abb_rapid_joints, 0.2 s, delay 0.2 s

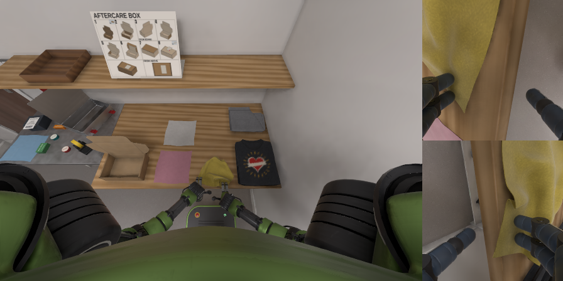R joints -52 -22 83 -6 -57 55, 297 -89 -11, 72 0 -70, 70 0 72, 45, tips 0 -29 145, 12 33 146, -12 33 146. L joints -40 -18 81 3 -67 39, 316 83 -16, 58 0 -81, -81 0 -58, 84, tips 0 49 146, 12 -52 146, -12 -52 147. Torso joints 818. Base. Head 0 60. Camera 97 0 1007, 50 0 -87, 0 -100 0
T_ROB_R: MoveAbsJ [-51.7,-22.5,82.6,-5.7,-56.6,54.9], vmax, fine, tool0;
T_ROB_R: g_MoveTo 44.7;
T_ROB_R: Set_thumb [0.0,-28.8,144.9];
T_ROB_R: Set_index [11.5,33.0,146.3];
T_ROB_R: Set_middle [-11.5,33.1,146.3];
T_ROB_L: MoveAbsJ [-40.4,-17.5,81.3,2.8,-67.1,39.3], vmax, fine, tool0;
T_ROB_L: g_MoveTo 84.0;
T_ROB_L: Set_thumb [0.0,48.8,145.7];
T_ROB_L: Set_index [11.5,-52.4,146.5];
T_ROB_L: Set_middle [-11.5,-52.2,146.6];
Set_torso [817.7];
Set_base [0.0,0.0,0.0];
Set_head [0.1,60.1];

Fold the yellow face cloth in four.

T_ROB_R: MoveAbsJ [-53.2,-22.8,82.2,-7.2,-55.4,57.4], vmax, fine, tool0;
T_ROB_R: g_MoveTo 39.2;
T_ROB_R: Set_thumb [0.0,-26.4,145.1];
T_ROB_R: Set_index [11.5,28.8,146.3];
T_ROB_R: Set_middle [-11.5,27.7,145.9];
T_ROB_L: MoveAbsJ [-42.4,-19.2,82.3,1.3,-64.7,41.9], vmax, fine, tool0;
T_ROB_L: g_MoveTo 71.0;
T_ROB_L: Set_thumb [0.0,38.9,144.9];
T_ROB_L: Set_index [11.5,-44.9,146.4];
T_ROB_L: Set_middle [-11.5,-45.2,146.6];
Set_base [-0.1,0.0,0.0];
Set_head [-0.1,60.1];
